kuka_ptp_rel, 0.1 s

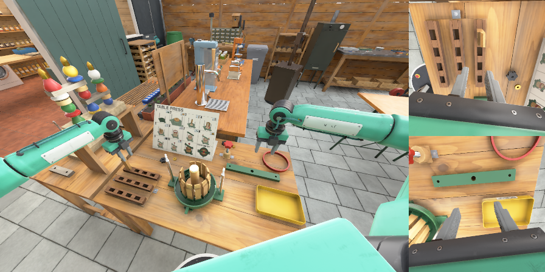R joints 101 74 -107 118 -90 83 -112, 482 -390 222, 0 0 -100, -41 -91 0, 60. L joints 75 42 -79 89 79 -90 95, 646 249 171, 0 -1 -100, 75 -66 0, 30. Torso joints 677. Base. Camera 137 -21 695, 72 -17 -67, -23 -97 0

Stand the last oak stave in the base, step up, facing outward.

L: PTP_REL {A1 -0.34, A2 0.15, A3 0.33, A4 -1.98, A5 -0.28, A6 0.53, A7 0.88}
